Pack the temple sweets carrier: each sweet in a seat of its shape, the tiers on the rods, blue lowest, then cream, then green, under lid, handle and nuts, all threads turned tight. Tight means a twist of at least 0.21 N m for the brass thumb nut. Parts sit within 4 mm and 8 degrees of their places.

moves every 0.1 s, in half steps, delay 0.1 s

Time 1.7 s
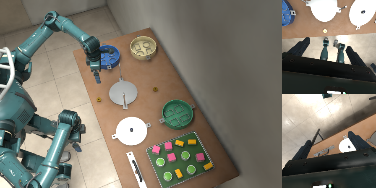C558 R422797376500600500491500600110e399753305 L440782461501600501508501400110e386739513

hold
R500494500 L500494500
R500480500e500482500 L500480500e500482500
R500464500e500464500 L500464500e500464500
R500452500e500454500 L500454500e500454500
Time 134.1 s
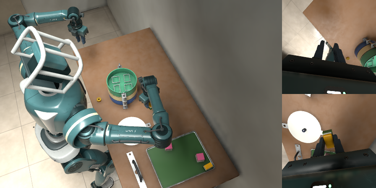C558 R504820437501600501573499568026e517757361 L405805540500600500588500453028e331753525

R416466562502534501500e497480580
R416466562502534501500e491474581
R414466561500532500500
R416468562499532502500
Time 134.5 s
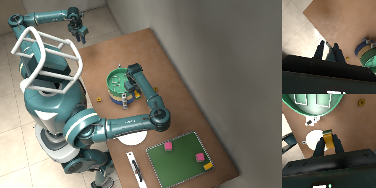C558 R487813450501600501587499549026e516753378 L405805540500600500588500453028e331754525

R415474564502534501500
R418484561502532501500
R423508557500530500500
R434534549500526500500
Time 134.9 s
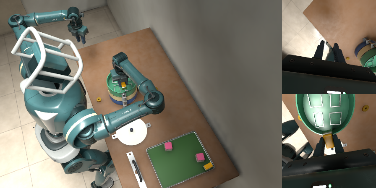C558 R469808463500600501596500527026e511749397 L405805540500600500588500453028e331754525

R453558534500518500500
R471568521502512501500
R485564510
R495546504
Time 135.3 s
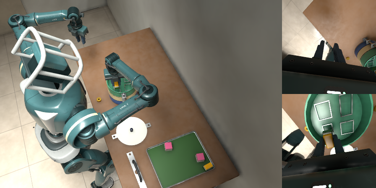C558 R460820469500600500599500515026e505754409 L405805540500600500588500453028e331754525

R499524502
hold
R500500500500500500500
hold
R502500501
R503504499
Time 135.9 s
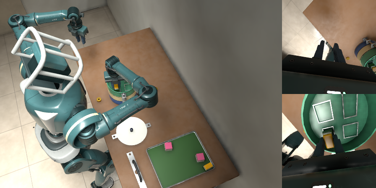C558 R459825470500600501599500515026e504758410 L405805540500600500588500453028e331754525

R503508499
R503512499
R502512501
R500510500
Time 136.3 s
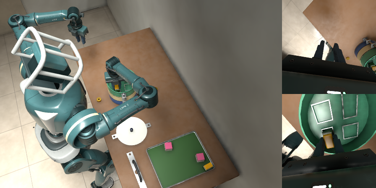C558 R460827470500600501599500515026e504759410 L405805540500600500588500453028e331754525

R498510499
R498510499
R500510500
R500508500
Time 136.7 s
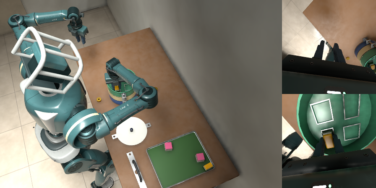C558 R460829470500600501599500515026e504760410 L405805540500600500588500453028e331754525

hold
R500500500
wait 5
R500500500500500500513
hold
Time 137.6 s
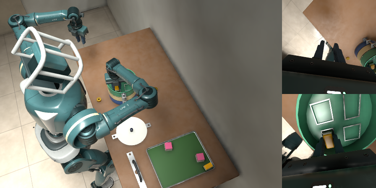C558 R460829470500600501599500515026e504760410 L405805540500600500588500453028e331754525

hold
hold
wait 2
R500478500
R501454498
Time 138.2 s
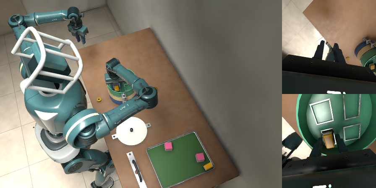C558 R460829470500600501599500515039e504760410 L405805540500600500588500453028e331754525

R507428490
R517416480
R537424459
R555448438
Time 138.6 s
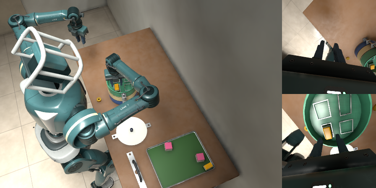C558 R462816468500600501599499515039e506753407 L405805540500600500588500453028e331754525

R568486423
R570514417497502501500
R571534415
R572538418
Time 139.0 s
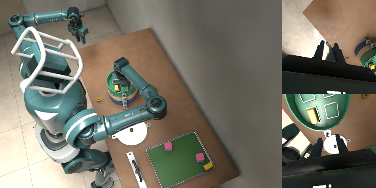C558 R475811453500600501599500514039e514751388 L405805540500600500588500453028e331754525

R572540418
R572540418500502500500e504514394
R572540418
R571540420
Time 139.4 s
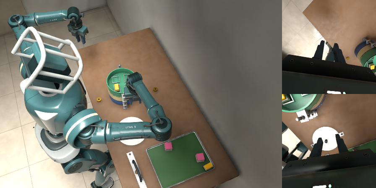C558 R490819436500600500599500514039e517756366 L405805540500600500588500453028e331754525

R571540420
R572540418499502497500
R572538418
R572538418
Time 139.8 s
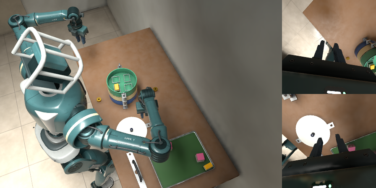C558 R505828419500600500599500513039e514759345 L405805540500600500588500453028e331754525

R572540418e470504432
R571540420500502500500e470502441
R570538422e473502452
R567536424
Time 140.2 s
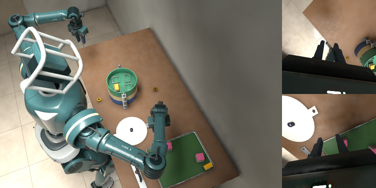C558 R520836402500600501599500512039e507761330 L405805540500600500588500453028e331754525

R553528442
R537518460
R516508482
R505502494
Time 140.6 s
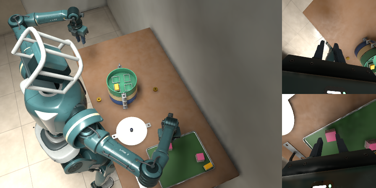C558 R532842389500600501599500512039e504762324 L405805540500600500588500453028e331754525

hold
hold
R500516500500502500509
R500530500
R500542500
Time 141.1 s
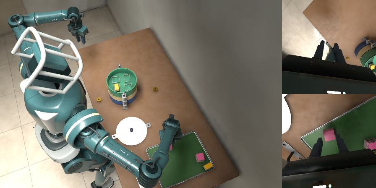C558 R533843389501600501599499511045e504762324 L405805540500600500588500453028e331754525

R502544501
R501542498
R500534500
R500520500
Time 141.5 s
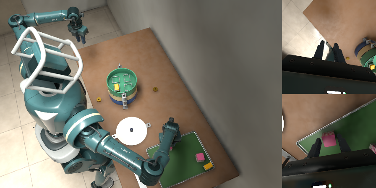C558 R533852389500600500599500511048e505764326 L405805540500600500588500453028e331754525

hold
hold
hold
R500498500500500500479
hold
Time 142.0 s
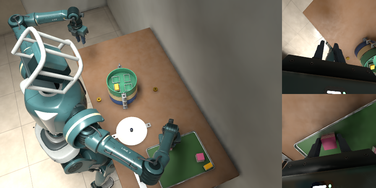C558 R533855389500600501599499511048e505765327 L405805540500600500588500453028e331754525

hold
hold
hold
hold
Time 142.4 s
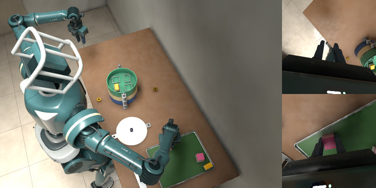C558 R533854389500600501599499511031e505765327 L405805540500600500588500453028e331754525

hold
hold
R497482505
R494462512
R481444533
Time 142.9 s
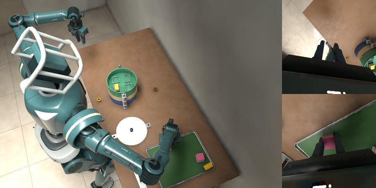C558 R532853389500600500599500511029e505765327 L405805540500600500588500453028e331754525

R464440551
R454440571500498500500
R449448580e527488548
R446456587499498502500e532484560
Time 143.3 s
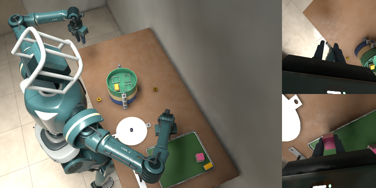C558 R526841398501600501599499511029e507763329 L405805540500600500588500453028e331754525

R443460588
R443462588500498500500
R443462588
R443464588500498500500
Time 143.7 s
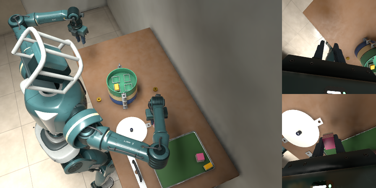C558 R514832416500600500599500512029e513760343 L405805540500600500588500453028e331754525

R443462588
R443462588e513484592
R445462588e506478596
R443462588500498500500
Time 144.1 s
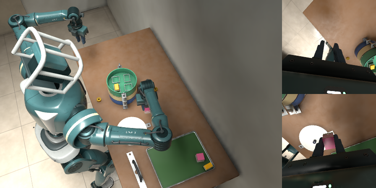C558 R502825435501600500599500513029e517758362 L405805540500600500588500453028e331754525

R443462588
R443462588502498501500
R443468588502498501500
R444480586
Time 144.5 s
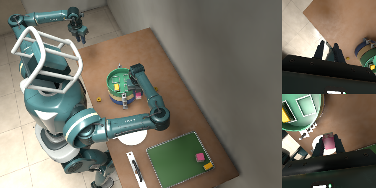C558 R490817453500600500599500514029e515754383 L405805540500600500588500453028e331754525

R447496583500498500500
R458524568
R467550550
R483556527
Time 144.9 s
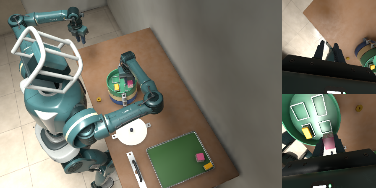C558 R479816470500600499599500515029e509755401 L405805540500600500588500453028e331754525

R493544510
R499524502
hold
hold
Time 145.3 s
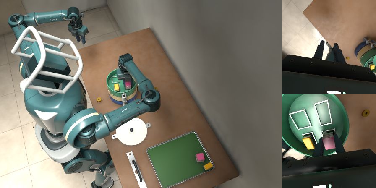C558 R476825473500600500599500515029e507760406 L405805540500600500588500453028e331754525

hold
R502502501
R502506501
R502510501
R499512502
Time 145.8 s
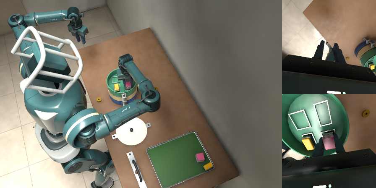C558 R477826473500600500599500515029e507760406 L405805540500600500588500453028e331754525

R499512502
R498512499
R501512498
R500496500
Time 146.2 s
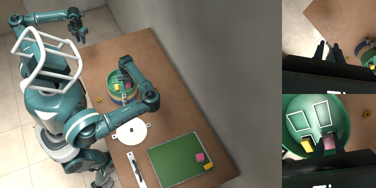C558 R477828474500600500599500515029e507761406 L405805540500600500588500453028e331754525

hold
hold
hold
hold
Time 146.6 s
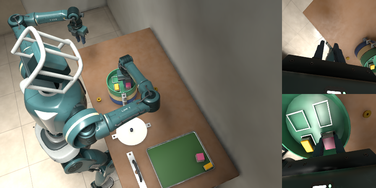C558 R477828474500600500599500515029e507761406 L405805540500600500588500453028e331754525

hold
R499488497
R499478497503500499500
R501480498
R500492500
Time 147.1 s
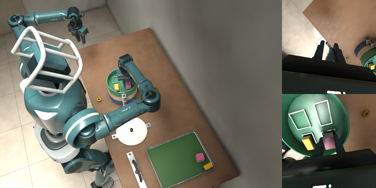C558 R476825473501600501599499515029e507760405 L405805540500600500588500453028e331754525

hold
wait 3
R500504500
R500510500499500502500
R500512500
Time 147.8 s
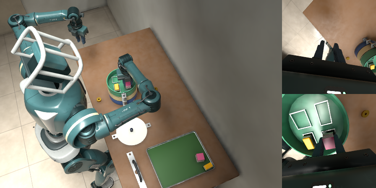C558 R476825473501600501599499515029e507760405 L405805540500600500588500453028e331754525

R500510500
R500510500
R500510500
R500510500
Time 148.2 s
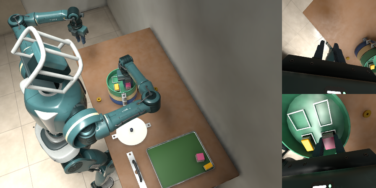C558 R476827473500600501599500515029e507761405 L405805540500600500588500453028e331754525

R500510500
R500508500
hold
hold
